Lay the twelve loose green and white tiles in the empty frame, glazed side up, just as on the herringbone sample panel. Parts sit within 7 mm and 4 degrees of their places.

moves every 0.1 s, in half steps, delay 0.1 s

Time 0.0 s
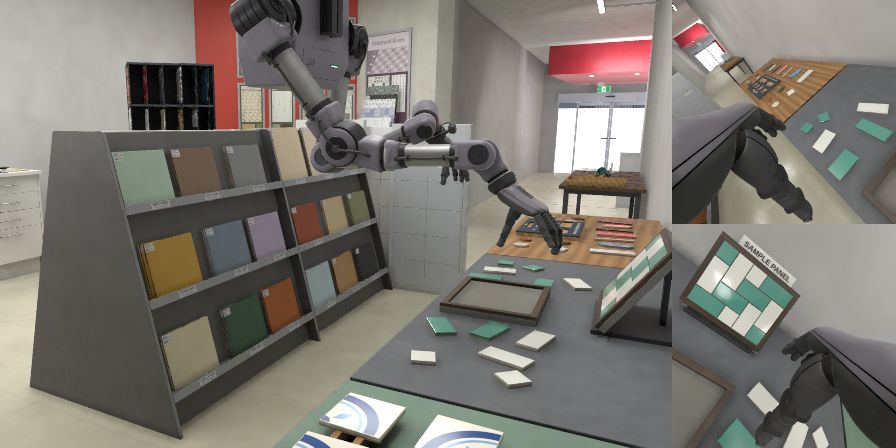C510 R603560549500600500588500452096t515488623i526605624m505606625r484606622l460602603e500505571 L585535664510599492431501428096t515512623i526395624m505394625r484394622l460398603e490519669

hold
Lm500502500
Lm500519499r501511501l500502501
Lm500544485r504542494l505524507
Lm500554462r505562467l511553495
Li500501500m500539457r503549448l512559467
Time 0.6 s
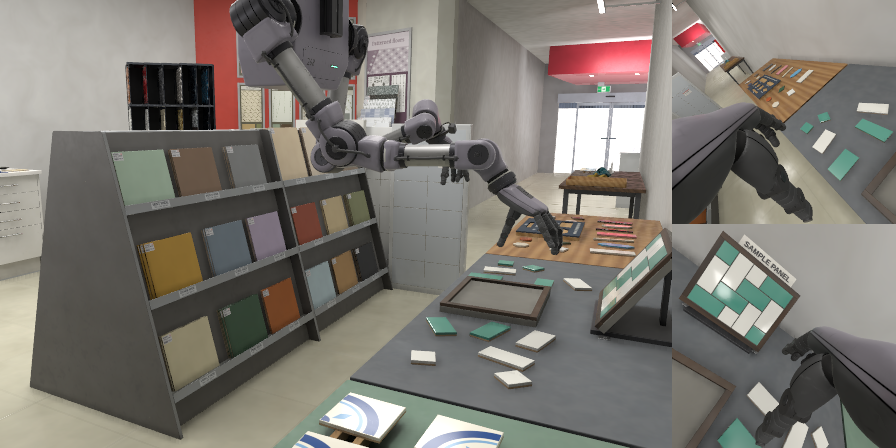C510 R603560549500600500588500452096t515488623i526605624m505606625r484606622l460602603e500505571 L585535664510599492431501428079t515512623i526395624m505440608r488440612l467427609e490519669

Lm500516470r501520459l507536454
Lm500504488r500503481l501509467
Li500499500m500501494r500501493l499498486
Li500501501m500500496r500500495l500499494
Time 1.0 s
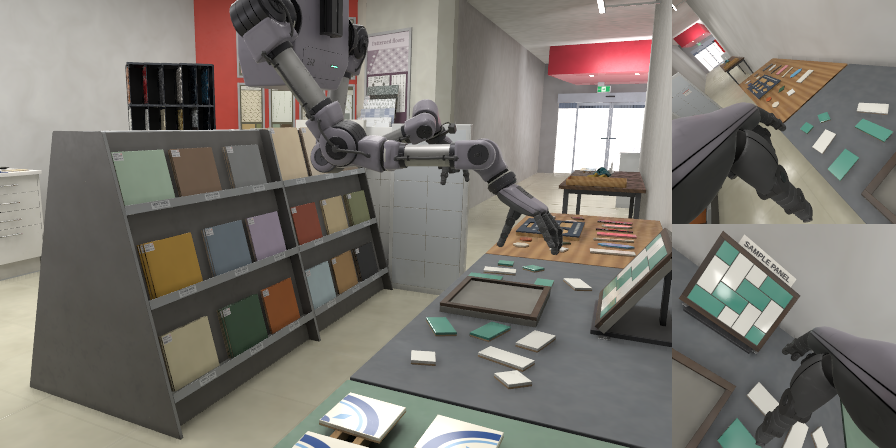C510 R603560549500600500588500452096t515488623i526605624m505606625r484606622l460602603e500505571 L585535664510599492431501428071t515512623i526395624m505457577r489461570l473462563e490519669

R496500493498502500500 L507500503t500497501i499508501
R494498481498504498500 L516500507498502498500t500493501i499512501
R485494460493506497500 L535500517495506497500t500490501i499512500r500500499
R474490438488510494500 L553500527492510494500t500489501i499510500
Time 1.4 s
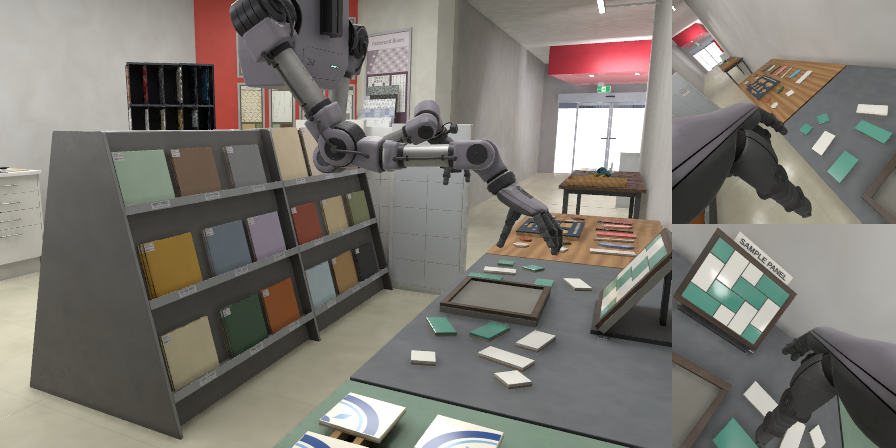C510 R601559544501600497587498450096t515488623i526605624m505606625r484606622l460602603e498507570 L589535666511599490429501429058t515505624i525408626m505456575r489460566l473462560e494520675

R461486419484514493500 L576500536488514492500t500490500i500505500
R448478399480518492500 L594500542486518491500t500490500i500505500
R443468394475518491500 L605498548483518489500t500497500i500505500m500500499
R437462395473518492500 L610500551481520490500t501485500i499519499m500500497r500500498l500500498
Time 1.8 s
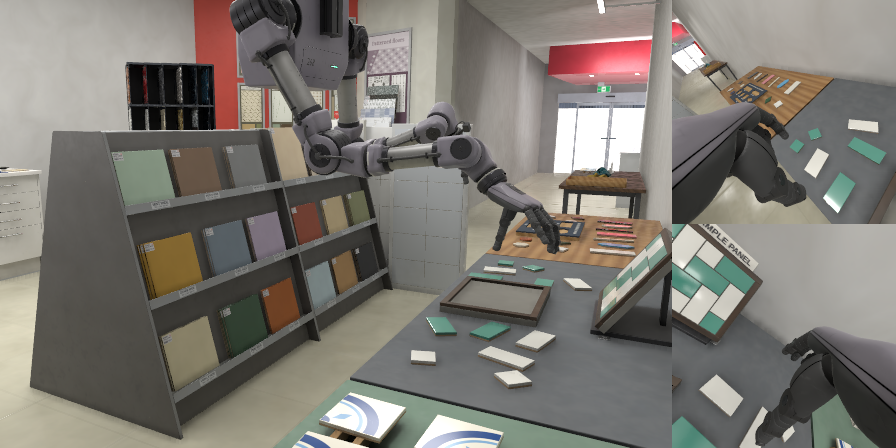C510 R591554523506598482579485441096t515488623i526605624m505606625r484606622l460602603e488512565 L608535674515597479421499438043t515494625i524415626m505456574r489460566l473462560e512513706

R435456402473516492500 L612500552482520492500t500499500i500501500m500501500r500499500l500500499
R434450408473514490500 L612502550482520492500t500494500i500502500r500499500
R434444419473512490500 L612502548482520492500t499504499i501491500m500500501r500500501l500500501
R432438425473512490500 L614502552482520492500
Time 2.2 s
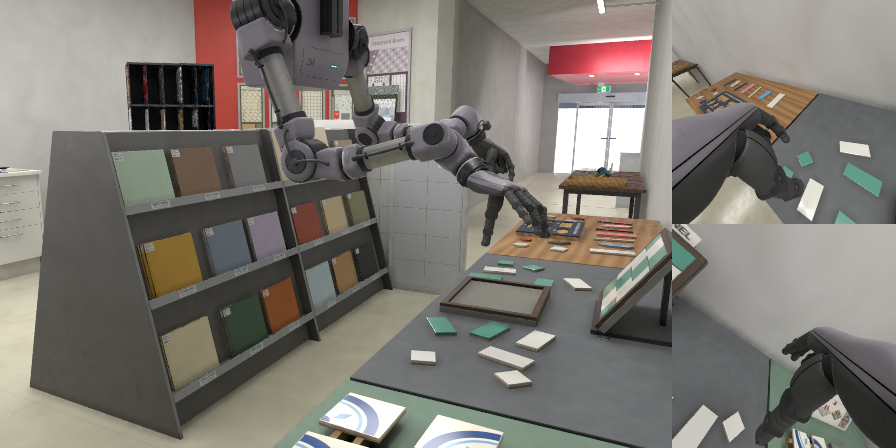C510 R577543502510592462571467438096t515488623i526605624m505606625r484606622l460602603e475516558 L633536684515592464412495452034t515488625i523420626m505457574r489459566l473462559e529496727

R437432439473510490500 L612502552480518492500t500503500
R437426447471508490500 L612504550480518492500
R439424457471506490500 L600512545484516493500
R441422466473504490500 L582524537487514495500
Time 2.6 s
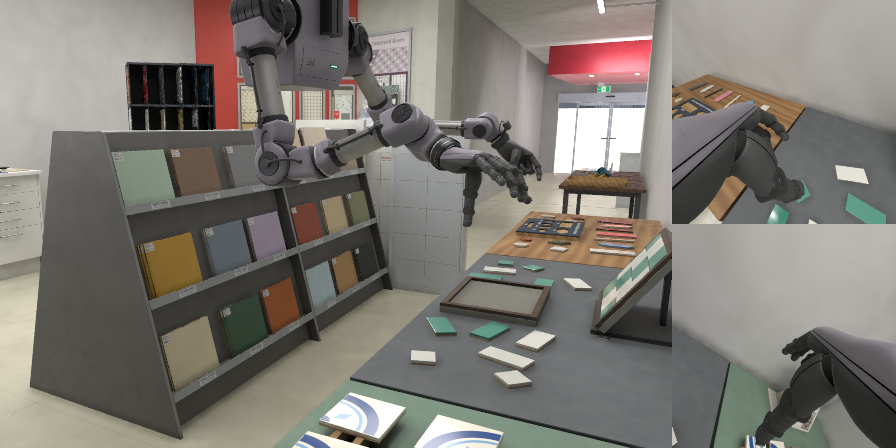C510 R563527489515581444564448443096t515488623i526605624m505606625r484606622l460602603e462517552 L656537695513585449407493465040t515491625i524416626m505457574r489460566l473462559e545491723

R443418476473502490500 L561530525491510496500
R448418487473502490500 L538526516495506497500
R454424494475500491500 L520518506
R461438501480498492500
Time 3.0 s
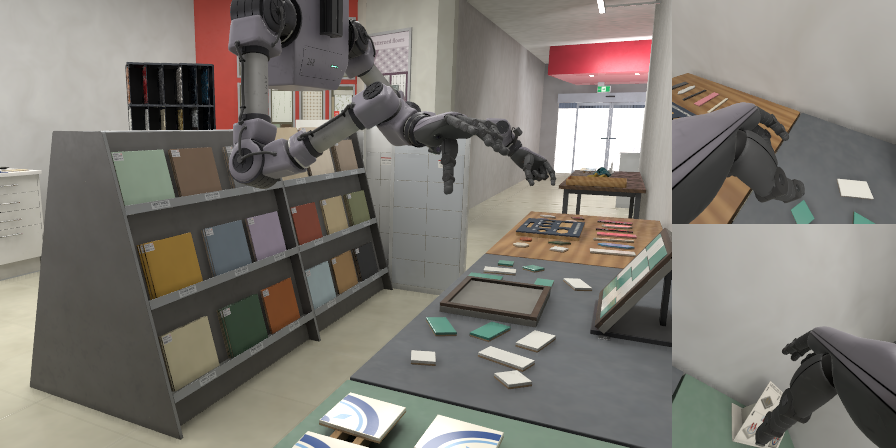C510 R552509486521567429559433454096t515488623i526605624m505606625r484606622l460602603e449516547 L666541699511582444405493471040t515491625i524416626m505457574r489460566l473462559e555490714

R474454502486498493500 L502504498500500500500
R484470504491498496500
R493484504
hold
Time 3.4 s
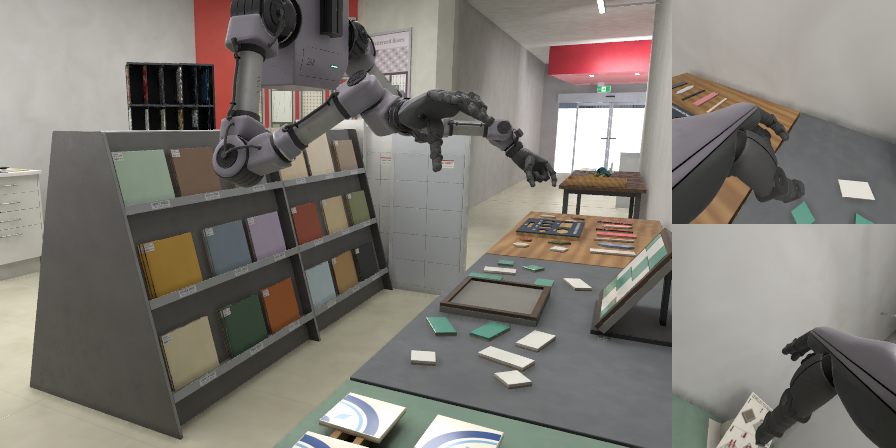C510 R547501486524561424557428460096t515488623i526605624m505606625r484606622l460602603e444515544 L666542699511582444405493471040t515491625i524416626m505457574r489460566l473462559e556490713

R500500500
hold
hold
B500500494
B499499480
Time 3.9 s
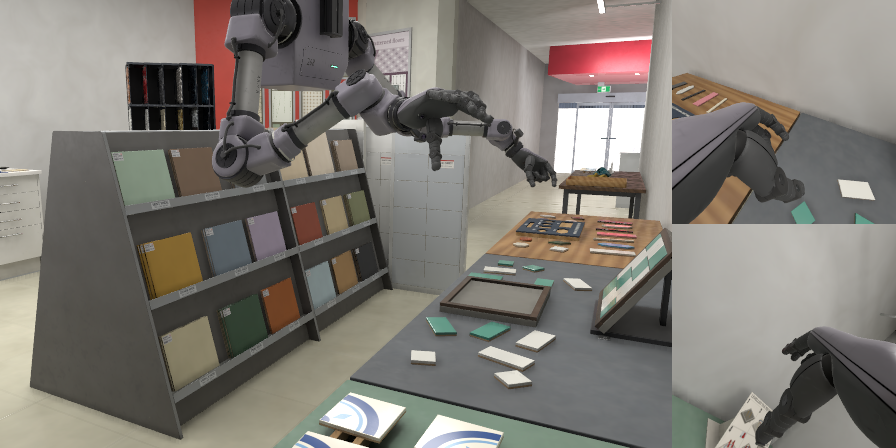C510 R547501486523561424557428460096t515488623i526605624m505606625r484606622l460602603e443515544 L666542698511582444404493471040t515491625i524416626m505457574r489460566l473462559e556490713

B497498462
B496498448
B496498441
B497498442
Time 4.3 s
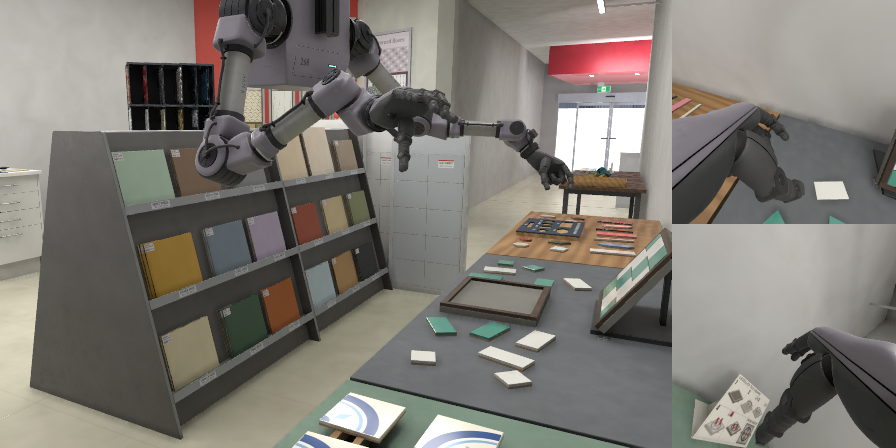C510 R524501476512561422550428452096t515488623i526605624m505606625r484606622l460602603e430515549 L673542669502582443401493485040t515491625i524416626m505457574r489460566l473462559e566490700

B497498452
B498499468
B499500485
hold
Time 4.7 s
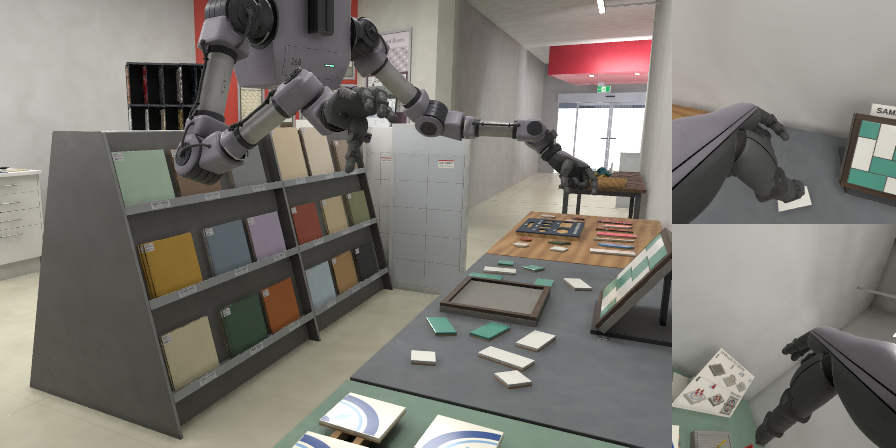C510 R507501471504561421545428447096t515488623i526605624m505606625r484606622l460602603e421515553 L675542647496582443400493496040t515491625i524416626m505457574r489460566l473462559e572490689

hold
hold
hold
hold
R500502500 L500502500
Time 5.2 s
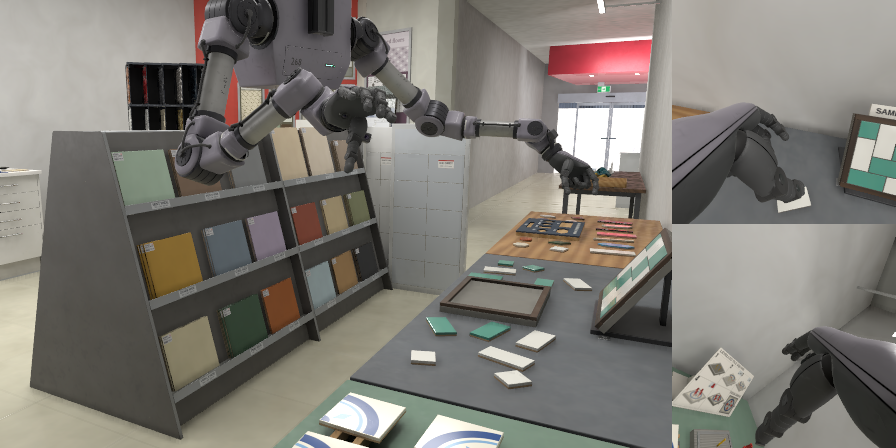C510 R507501471504561421545428447096t515488623i526605624m505606625r484606622l460602603e421515553 L675542648497582443400493495040t515491625i524416626m505457574r489460566l473462559e571490689

R500510500e500510500 L500510500e500510500
R500520500e500522500 L500520500e500522500
R500530500e500532498 L500530500e500532500
R500538500e500538500 L500538500e500538500
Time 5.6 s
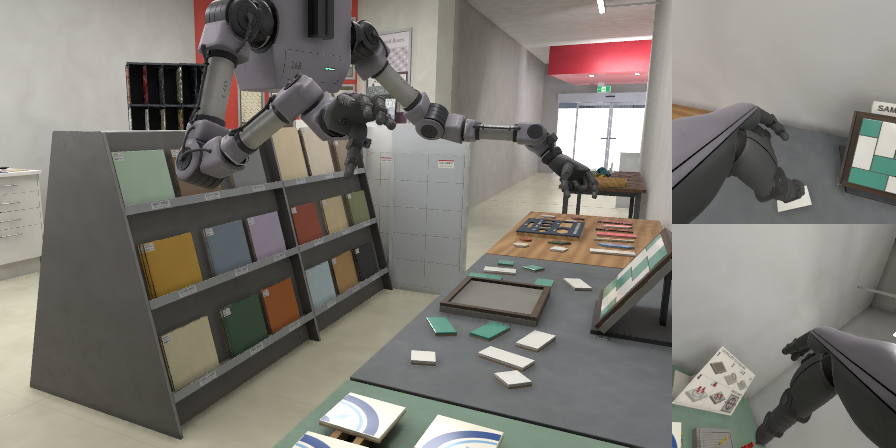C510 R507505471504561421545428447096t515488623i526605624m505606625r484606622l460602603e421519553 L675546648497582443400493495040t515491625i524416626m505457574r489460566l473462559e571494689

R500548500e499542504 L500548500e499542496
R500552500e499542506 L500552500e501542494
R500546500e499542504 L500546500e501542496
R500540500e500542500 L500540500e500542500
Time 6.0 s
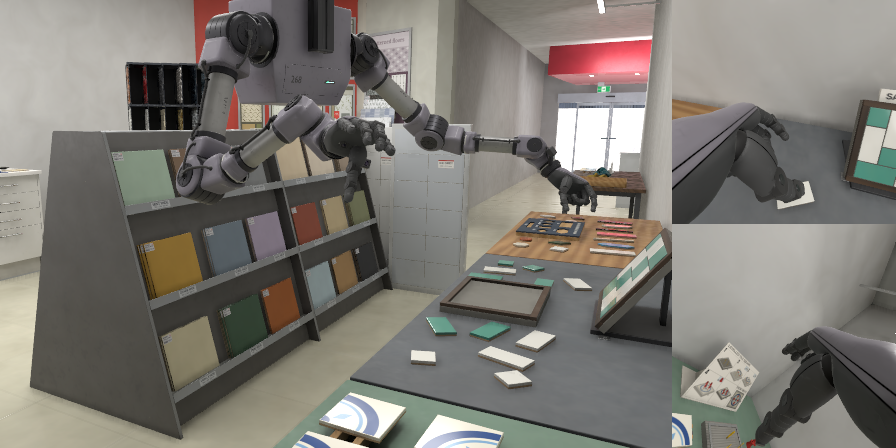C510 R507516471504561421545428447096t515488623i526605624m505606625r484606622l460602603e421528554 L675557648496582443400493496040t515491625i524416626m505457574r489460566l473462559e572503688

R500540500e500542498 L500540500e500542502
R500540500e500542500 L500540500e500542500
R500540500e500542498 L500540500e500542500
R500540500e500540500 L500540500e500540500
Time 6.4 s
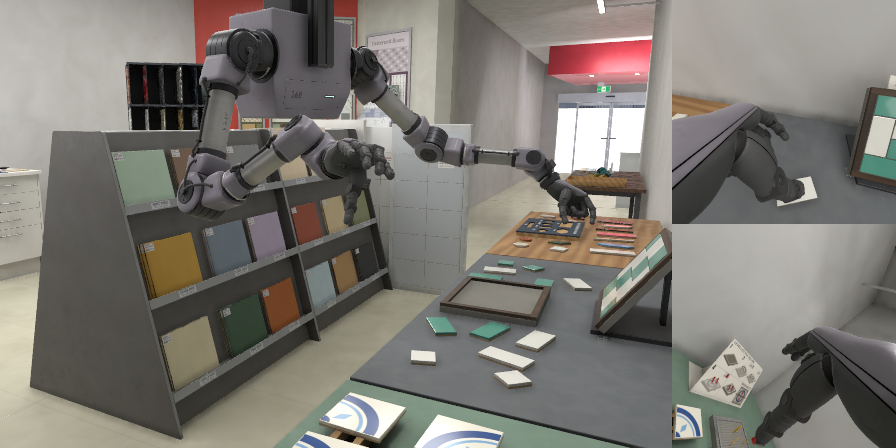C510 R507525471504561421545428447096t515488623i526605624m505606625r484606622l460602603e421537554 L675565648497582443400493495040t515491625i524416626m505457574r489460566l473462559e571512688

R500538500e500540500 L500540502e500540500
R500542500e500540500 L500540500e500540500
R500540500e500540498 L500538500e500540500
R500540500e500542500 L500540500e500542500
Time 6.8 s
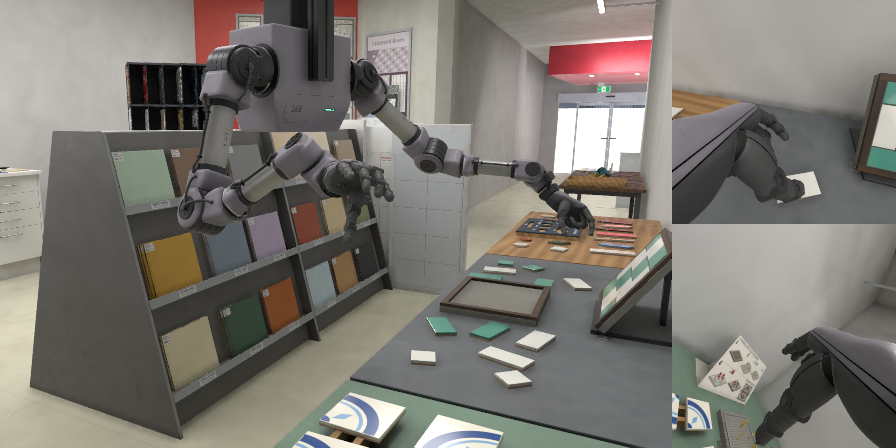C510 R507534471504561421545428447096t515488623i526605624m505606625r484606622l460602603e421546554 L675574648497582443400493495040t515491625i524416626m505457574r489460566l473462559e572521688

R500540500e500540500 L500540500e500540500
R500542500e500540500 L500542500e500540500
R500540500e500540500 L500540500e500540500
R500538500e500540500 L500540500e500540500
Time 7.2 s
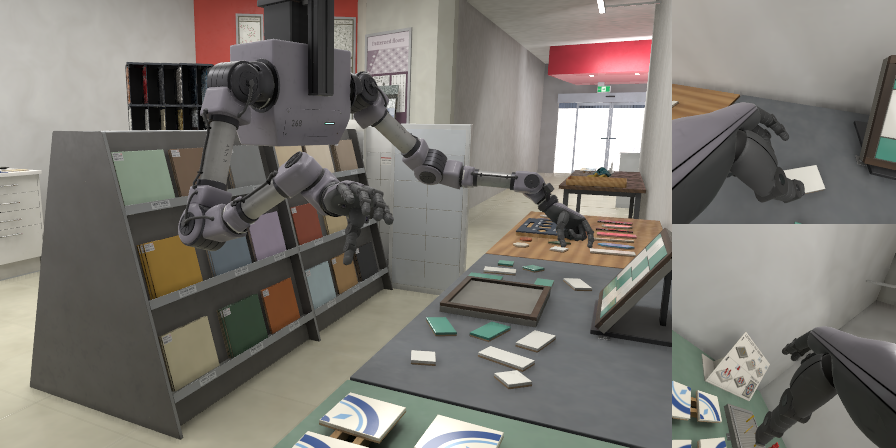C510 R507543471504561421545428447096t515488623i526605624m505606625r484606622l460602603e421555554 L675583648497582443400493495040t515491625i524416626m505457574r489460566l473462559e572530688

R500538500e500540498 L500540500e500540500
R500538500e500540498 L500538500e500540500
R500540500e500540500 L500538500e500540502
R500536500e502540498 L500536500e500540502
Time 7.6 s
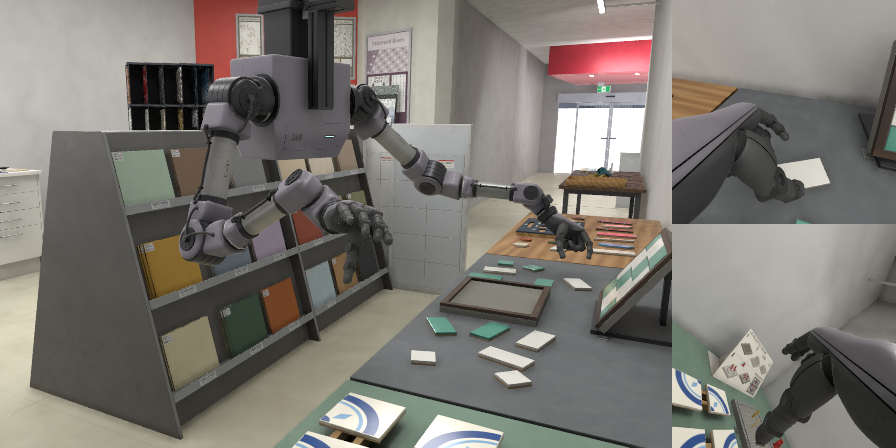C510 R507551471504561421545428447096t515488623i526605624m505606625r484606622l460602603e421564554 L675592648497582443400493495040t515491625i524416626m505457574r489460566l473462559e572539688

R500528500e500538492 L500528500e499538506
R500516500e501526494 L500518500e499526506
R500506500
hold
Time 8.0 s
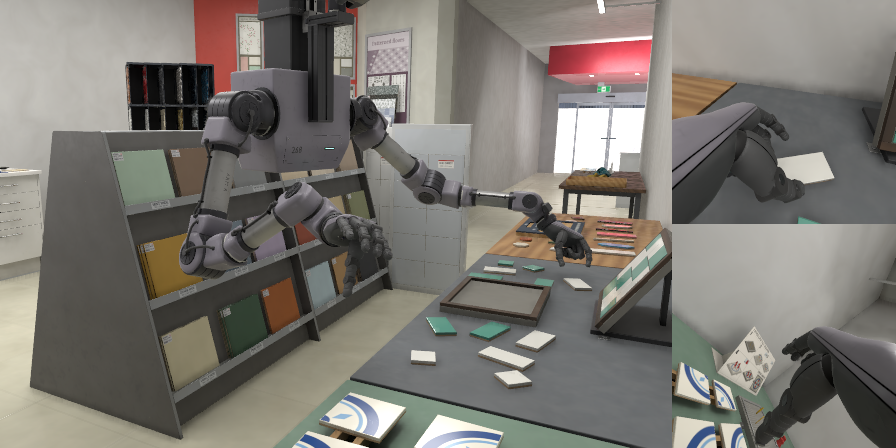C510 R507555471504561421545428447096t515488623i526605624m505606625r484606622l460602603e421569553 L675596648497582443400493495040t515491625i524416626m505457574r489460566l473462559e571544690

hold
hold
hold
L501530487
L501556475t500498500i500502500
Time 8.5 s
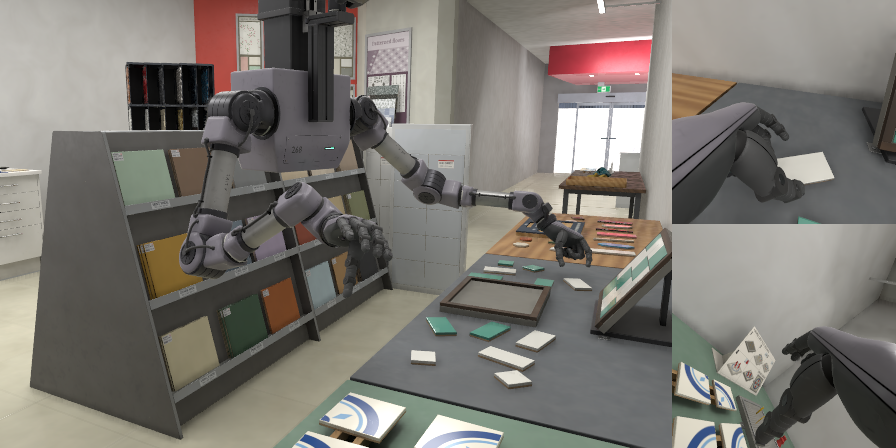C510 R507555471504561421545428447096t515488623i526605624m505606625r484606622l460602603e421569553 L675596648497582443400493495040t515491625i524416626m505457574r489460566l473462559e572545687

L500554471t500497500i500504500
L499542480t500491500i499509500m500500498r500500498l500500498
L500526490t500501500i500501500m500500501r500501500l500500501
L499516494t500502500i500499500m500500501r500500501l500500501
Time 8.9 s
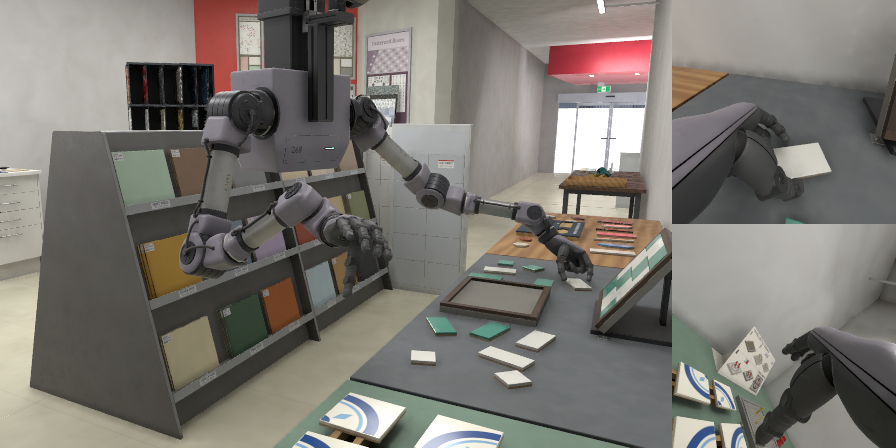C510 R507555471504561421545428447096t515488623i526605624m505606625r484606622l460602603e421569553 L675607642496582443400493496031t515486625i523422626m505456573r489460565l473462559e573546679

L499508496t500502500r500500501l500500501
L502506498
hold
hold
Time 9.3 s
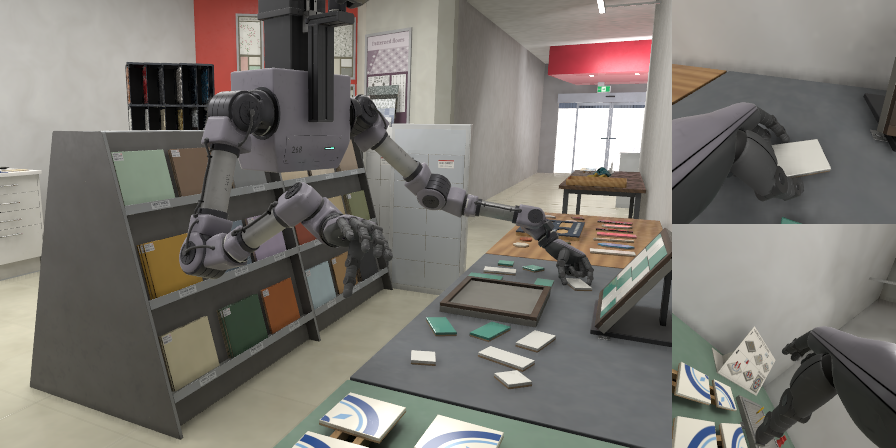C510 R507555471504561421545428447096t515488623i526605624m505606625r484606622l460602603e421569553 L675608642497582443400493495035t515489625i523421625m505457574r489460566l473462560e573546678

Li500498500
Li500497500
Lt499498499i500501500
Lt499495500i499504501
Li500504500
Lt500495500i500505500
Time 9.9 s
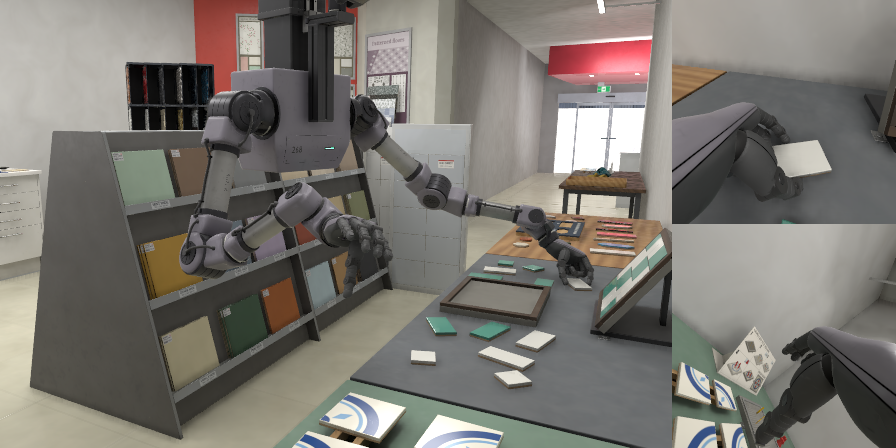C510 R507555471504561421545428447096t515488623i526605624m505606625r484606622l460602603e421569553 L675608642497582443400493495031t515486625i523423626m505457574r489460566l473462560e573546678

Lt500501500i500506500
Lt500499500i500502500
Lt500493499i500506499m500500498r500500499l500500499
Lt500487499i499510498m500500497r500500497l500500497
Lt500486498i499512497m500500497
Lt500485498i499513497m500500497r500500497l500500497
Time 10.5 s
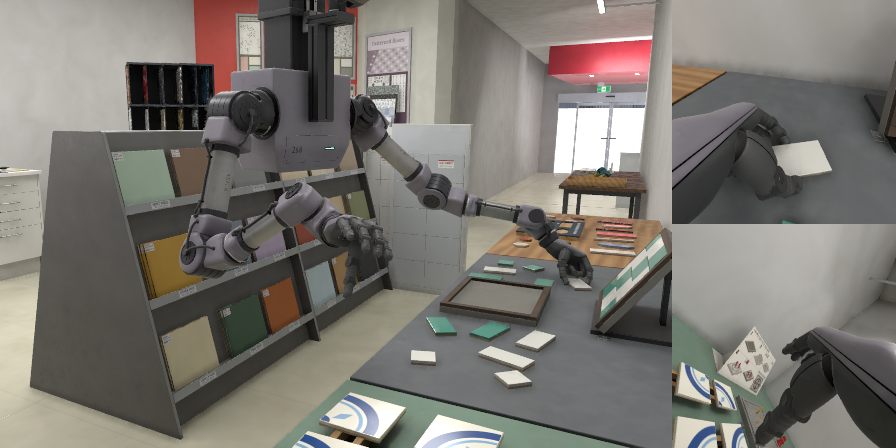C510 R507555471504561421545428447096t515488623i526605624m505606625r484606622l460602603e421569553 L675608642497582443400493495028t515485624i523426626m505456572r489460564l473462558e573546678

L498504498m500500497r500500497
Lm500500497r500500497l500500498
hold
L498502498m500500497r500499497l500500498
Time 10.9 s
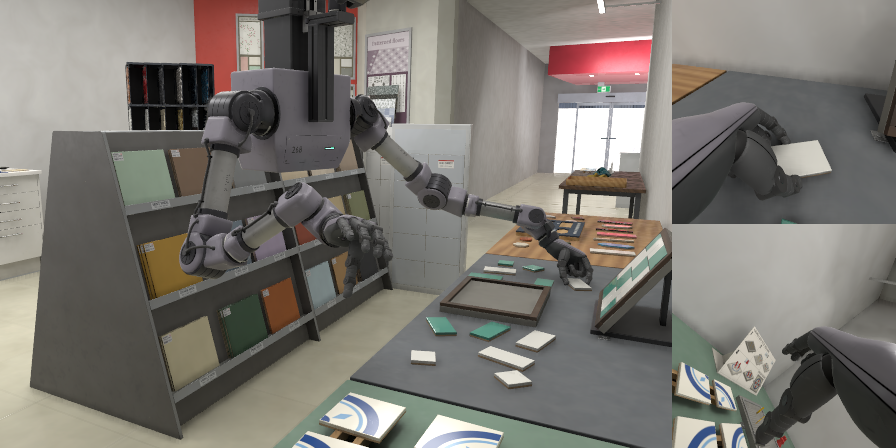C510 R507555471504561421545428447096t515488623i526605624m505606625r484606622l460602603e421569553 L675608642496582443400492495028t515484624i523427625m505456568r489460560l473462555e573546677

L493492497500498498500
L489476496502496498500t501486498m500500497r500499497l500499498
L474458494501488496500
L459446489499478496500t504486498m500499498r500499498l500499498
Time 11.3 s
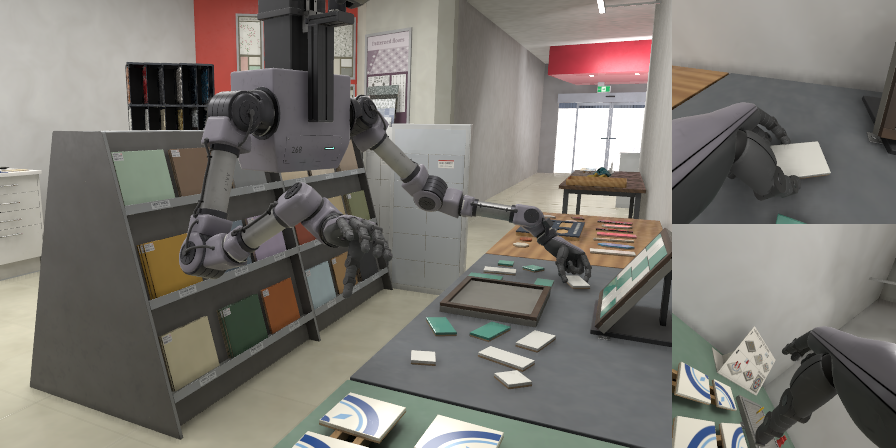C510 R507555471504561421545428447096t515488623i526605624m505606625r484606622l460602603e421569553 L672603641500582443401494491028t513484624i523427625m505456565r488459557l473462553e568550684

L432450481499466496500
L413458471499458494500
L399476463501452494500m500499499r500499500l500499499
L393490463500446492500
